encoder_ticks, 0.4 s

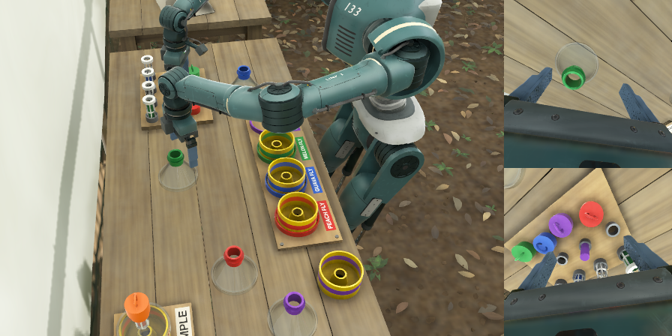R joints 89 35 -103 80 -89 76 -115, 538 -198 112, 1 0 -100, 34 94 0, 110. L joints 90 22 -103 72 -86 78 -110, 550 117 123, -1 0 -100, -35 94 0, 110. Torso joints 447. Base. Camera 541 1125 1053, -12 -69 -71, -99 17 0
3058,2443,873,2954,1039,2909,739,110,3069,2295,874,2862,1071,2931,792,110,447,0,0,2048

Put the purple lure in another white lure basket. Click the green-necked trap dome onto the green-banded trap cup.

3045,2434,878,2872,1046,2906,667,110,3053,2228,881,2750,1076,2934,748,110,447,0,0,2048
